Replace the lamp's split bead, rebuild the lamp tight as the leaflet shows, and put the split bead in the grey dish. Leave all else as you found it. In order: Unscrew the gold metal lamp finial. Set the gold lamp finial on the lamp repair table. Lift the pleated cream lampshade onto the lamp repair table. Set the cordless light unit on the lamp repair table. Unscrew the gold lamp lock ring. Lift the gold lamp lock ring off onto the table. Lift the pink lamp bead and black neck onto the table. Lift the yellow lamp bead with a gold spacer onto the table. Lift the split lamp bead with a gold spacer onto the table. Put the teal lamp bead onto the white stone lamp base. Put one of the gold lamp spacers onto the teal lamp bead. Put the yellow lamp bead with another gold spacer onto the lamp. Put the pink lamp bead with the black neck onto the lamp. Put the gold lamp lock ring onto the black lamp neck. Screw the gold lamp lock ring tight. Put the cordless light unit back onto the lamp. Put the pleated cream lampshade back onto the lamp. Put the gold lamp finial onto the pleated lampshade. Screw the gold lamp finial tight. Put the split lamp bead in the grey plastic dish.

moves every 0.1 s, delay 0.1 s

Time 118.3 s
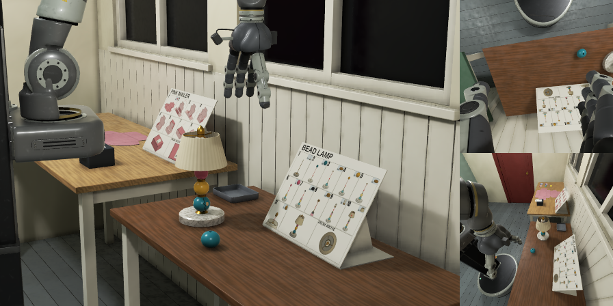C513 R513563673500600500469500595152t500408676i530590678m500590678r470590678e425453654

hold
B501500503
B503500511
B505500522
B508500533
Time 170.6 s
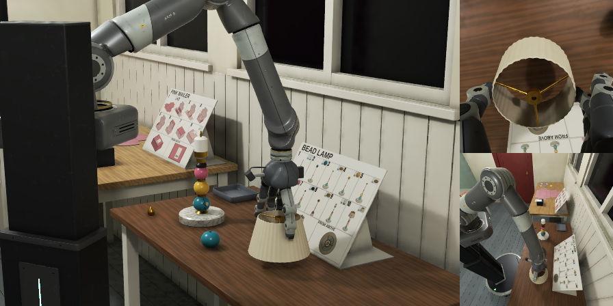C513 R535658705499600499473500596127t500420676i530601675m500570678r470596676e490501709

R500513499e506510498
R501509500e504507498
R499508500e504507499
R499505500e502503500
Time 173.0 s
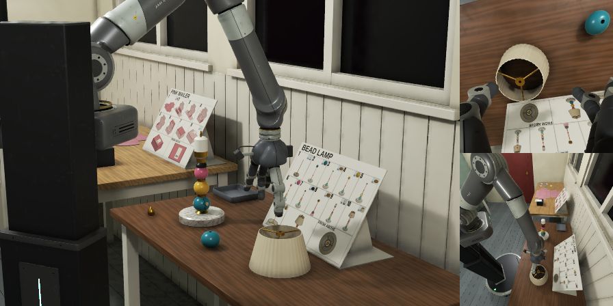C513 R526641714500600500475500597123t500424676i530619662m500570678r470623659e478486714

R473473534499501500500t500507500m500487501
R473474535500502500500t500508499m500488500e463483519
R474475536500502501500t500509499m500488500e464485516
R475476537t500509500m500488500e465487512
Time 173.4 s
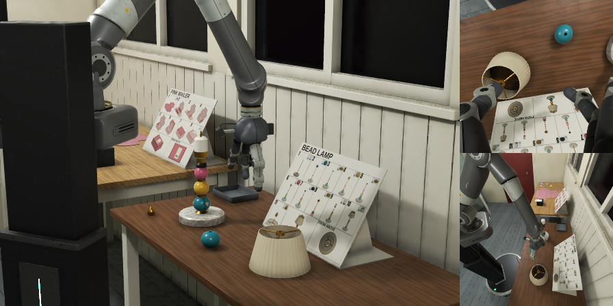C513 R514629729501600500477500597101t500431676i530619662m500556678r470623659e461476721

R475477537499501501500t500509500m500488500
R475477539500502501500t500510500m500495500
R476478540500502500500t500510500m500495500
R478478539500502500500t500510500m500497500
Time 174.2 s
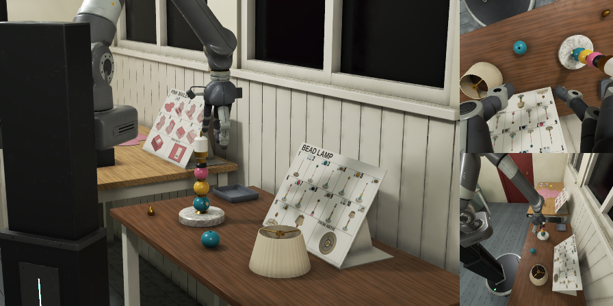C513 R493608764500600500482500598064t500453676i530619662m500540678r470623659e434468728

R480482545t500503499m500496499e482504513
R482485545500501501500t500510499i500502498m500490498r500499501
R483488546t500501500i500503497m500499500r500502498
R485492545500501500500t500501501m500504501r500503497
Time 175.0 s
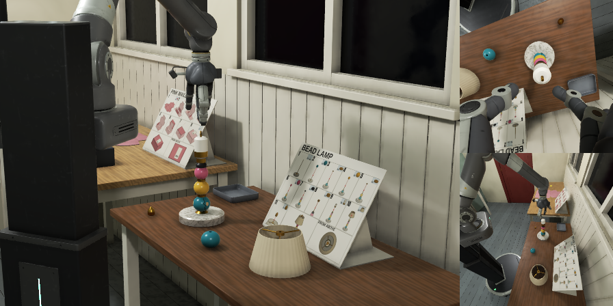C513 R478600802500600499486501599057t500458676i530625657m500538678r470622660e423476741

R500507501r500504496
hold
hold
hold
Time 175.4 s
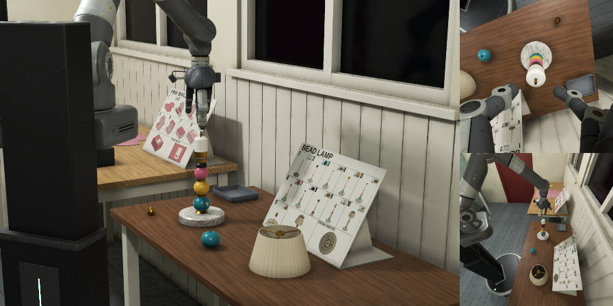C513 R478603804500600500487500599058t500458676i530625657m500539678r470622659e424477743

R501505500
R501512500
R500519500
R500524500
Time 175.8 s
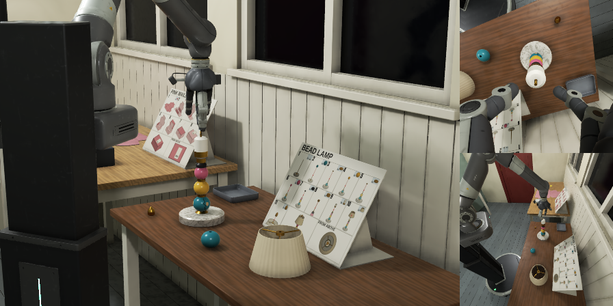C513 R478605804500600500487500599058t500458676i530625657m500539678r470622659e424478744

R500526500
R500526500
R500522500e501512509
R501517499
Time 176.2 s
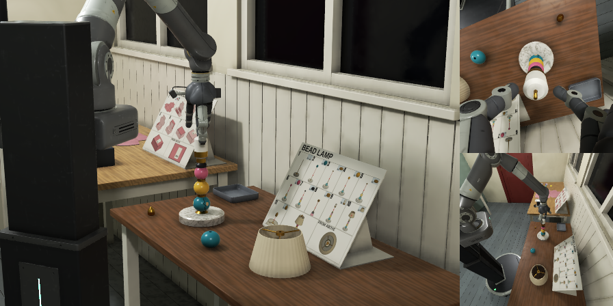C513 R478617804500600500487500599058t500458676i530625657m500539678r470622659e427484749

R500513499
R500509500t500505500m500496500r500503497
R500505500500499500500t500513500m500488500
Rm500488500
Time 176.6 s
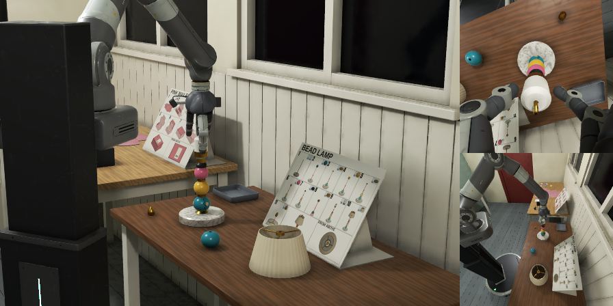C513 R478623804500600500487500599057t500458676i530625657m500539678r470622659e427487751

Rt500502499m500498499r500503497
Rt500504498i500497502m500494498r500502498
Rt500507497i500493506m500489496r500498501
Rt500511497i500493506m500485496r500494504
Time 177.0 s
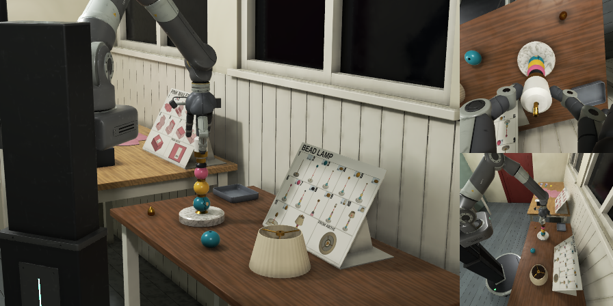C513 R478624804500600500486500599042t500466676i530624657m500531678r470621661e427488751

Ri500492506r500493505
Ri500492506r500495504
R500498500i500492506r500498501
R500493500i500492505
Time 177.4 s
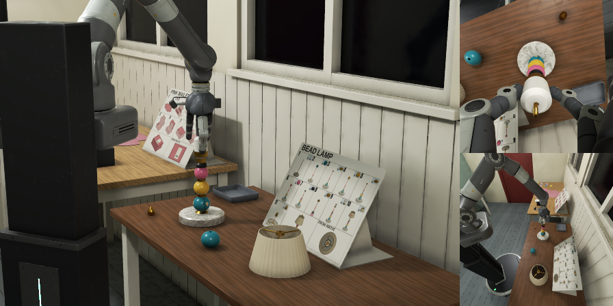C513 R478624804500600500486500599038t500468675i530615665m500529677r470609670e427488751

R500486500i500492505r500499500
R500475500i500492505r500496503
R500465500i500492505r500493504
R500459500i500492504r500494503
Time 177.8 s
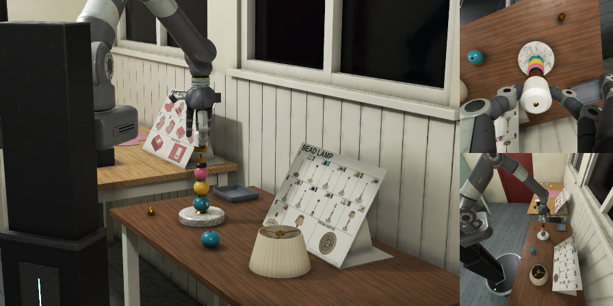C513 R478617804500600500486500599038t500468675i530606671m500529677r470608670e426484749

R500457500i500494503r500499500
R501462500i500495502r500498501
R504471500i500496502r500496502
R511487501e501500500
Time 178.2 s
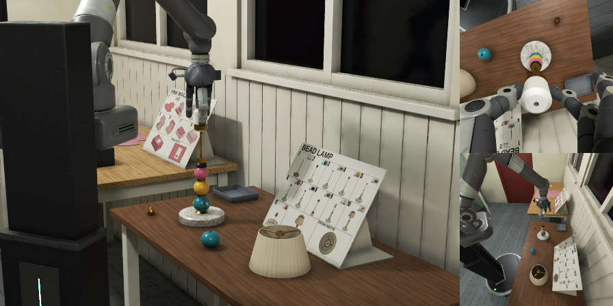C513 R478599804500600501486499599038t500468675i530598675m500529677r470603673e424476741

R518502503500501500500
R524518504500502500500r500497501
R527530503
R529538503500502500500
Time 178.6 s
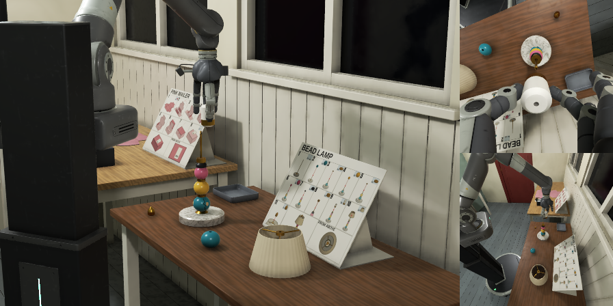C513 R487601805500600500487500599038t500468675i530595676m500529677r470597675e429482746

R528541503500503500500r500498501
R526543503
R525544503501502500500
R524545502501503499500
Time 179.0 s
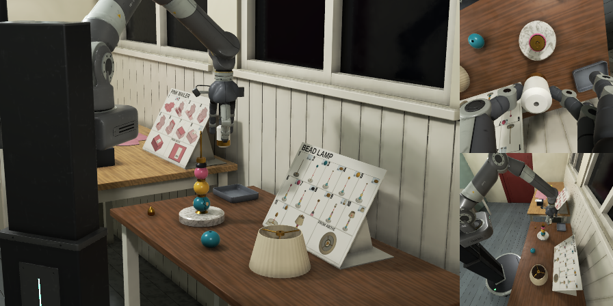C513 R498617806500600499490501600038t500468675i530594677m500529677r470595676e438492752

R523546502501503499500e519536513
R520547502501503499500e518538512
R518547502501503500500e519538509
R516548502502502500500e518539507
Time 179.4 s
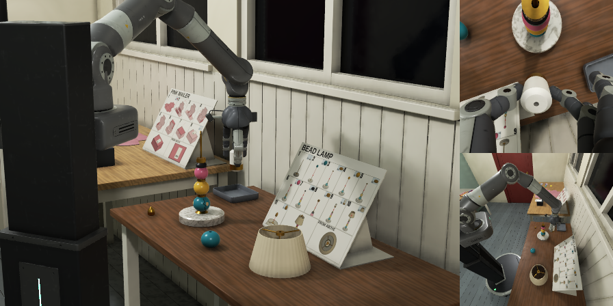C513 R508638807500600498495502600038t500468675i530594677m500529677r470595677e447509758

R515549502502502499500e517540505
R511548502501502499500e515541504
R508546501501502499500e512538502
R505539500e509532501
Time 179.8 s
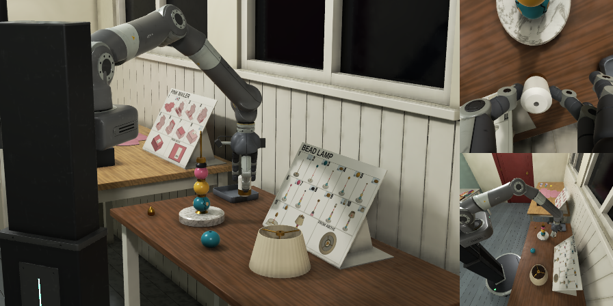C513 R514660808499600499498501600038t500468675i530594677m500529677r470595677e455528761

R502530501501501499500
R500520501
R500513500
R500509500
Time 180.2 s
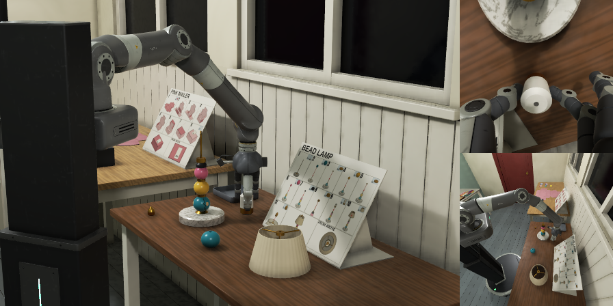C513 R515674808500600499500501600038t500468675i530594677m500529677r470595677e458541761

R500508500
R500504500
R500501500t500507499m500490498
Rt500502499m500497499
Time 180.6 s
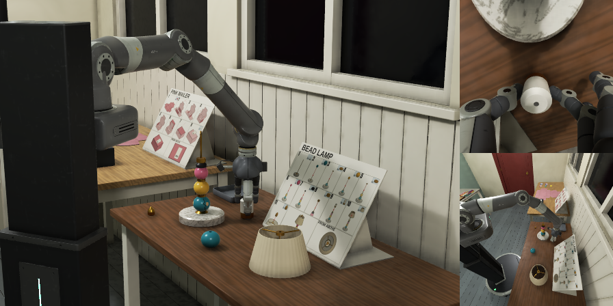C513 R516678808500600500500500600038t500468675i530594677m500529677r470595677e458544761

R500500500500499500500t500499500m500501500
Rt500498500m500502500
Rt500497500m500503500
Rt500496500m500504500
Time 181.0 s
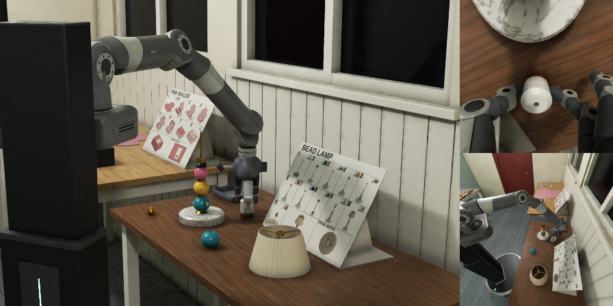C513 R516678808500600500499500600042t500466675i530594677m500532677r470595677e458544761

Rt500492500i500515492m500507500r500515492
Rt500494500i500517491r500522487
Ri500517490r500522486
R500497500i500516489r500515489
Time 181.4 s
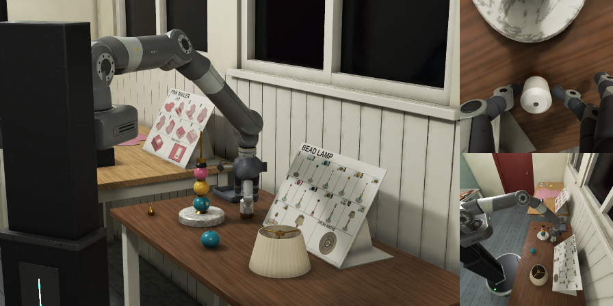C513 R515678808500600500499500600054t500460675i530608670m500538678r470610668e458544761

R500491500i500513490r500510492
R500483500i500511491r500507494
R500473500
R499466499500506500500t500504500m500496500r500503498
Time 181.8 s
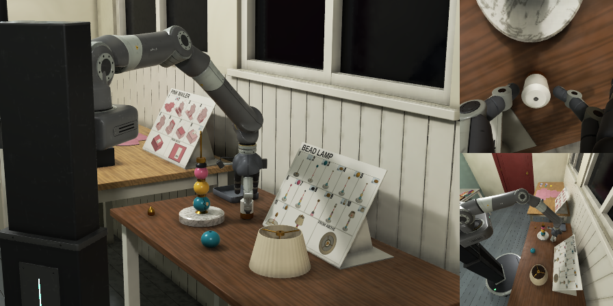C513 R516674808500600500499500600056t500459675i530621660m500539678r470622659e458540761

R497461498500524500500
R495460497500540501500t500504500e478472505
R493463495499547501500t500504500m500496500
R491468494499549501500t500501500m500499500
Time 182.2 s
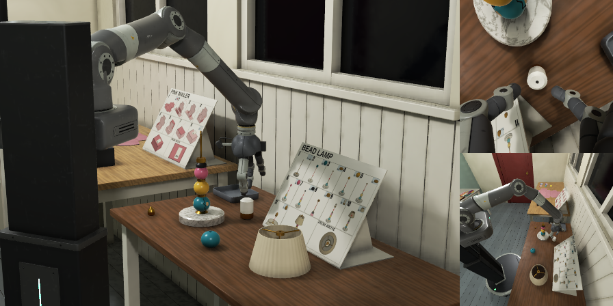C513 R514657807500600501533499594050t500462675i530624657m500535678r470625657e452526762

R490472494499550500500t500503499i500497502m500494499r500498502
R489475493499549500500t500502500i500501500m500498500r500499500
R488477493500549500500t500503500i500499501m500496500r500499501e471490506
R488478494500549500500t500499501i500502498m500501501r500501499
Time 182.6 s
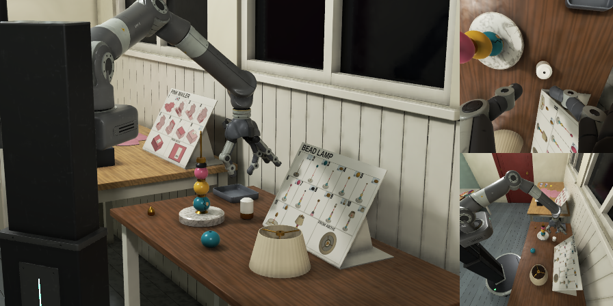C513 R510644805500600500590500544043t500465675i530623658m500531677r470624658e440518764

R488479494499549501500t500501500i500501500m500498500r500503498
R488480494499550501500m500501501
R487481494500549500500t500501500
R486481495500549500500e470503505
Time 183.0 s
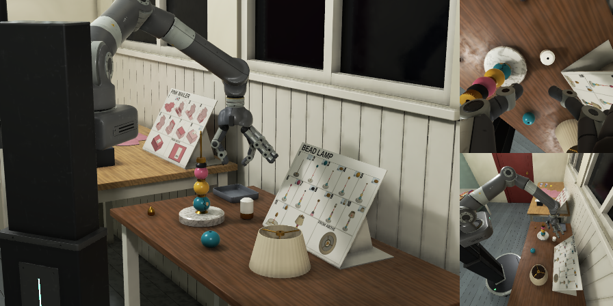C513 R504633801500600500591500459042t500466675i530625657m500531678r470624658e424514766

R486481495499549501500
R487482496499549501500
R487481495499550500500
R485481496499549500500
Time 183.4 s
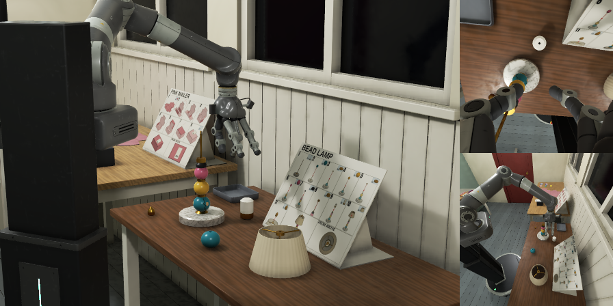C513 R498625800500600500545500411042t500466676i530625657m500532678r470624657e414515768

R484481497500549500500
R484481498500549500500e472510501
R484480499499549501500e474513501
R483478501499549501500e476512500
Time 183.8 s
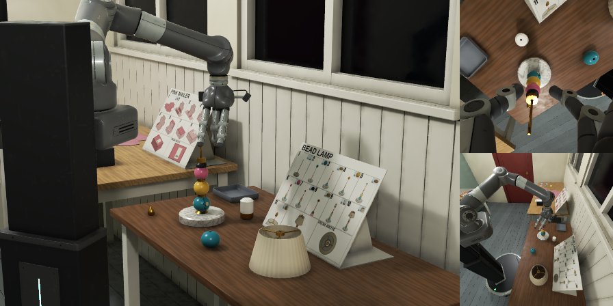C513 R491616798501600501469501405042t500466676i530625657m500532678r470624657e401518768

R481477503500550500500
R480477505500548500500
R481479509499543501500
R484484512499535501500
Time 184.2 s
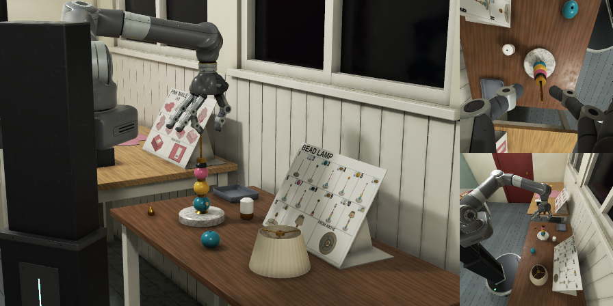C513 R483606799501600501411501454042t500466676i530625657m500532678r470624657e390523767

R490495511499523501500
R494503506500512501500
R498503503
R500501501500501500500
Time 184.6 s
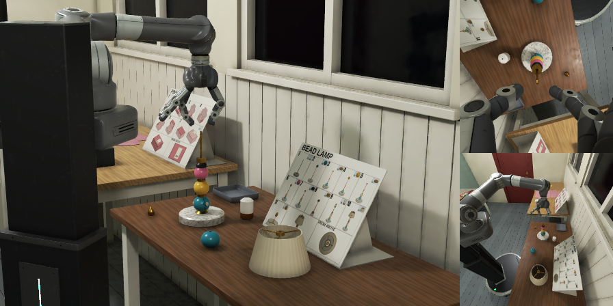C513 R478602804500600500400500491042t500466676i530625657m500532678r470624657e386528767

R501500500500500500500
hold
R500502499
R500507499
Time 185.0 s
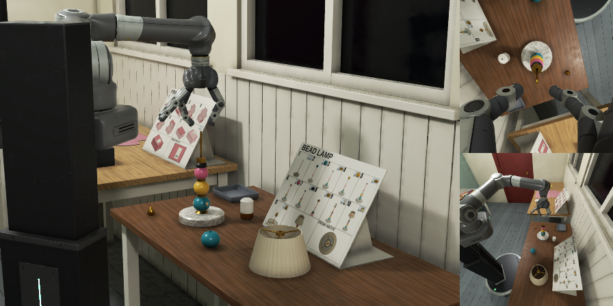C513 R478603804500600500400500492042t500466676i530625657m500532678r470624657e386528767

R500514500
R500522500
R500527499500501500500e499522503
R500529499
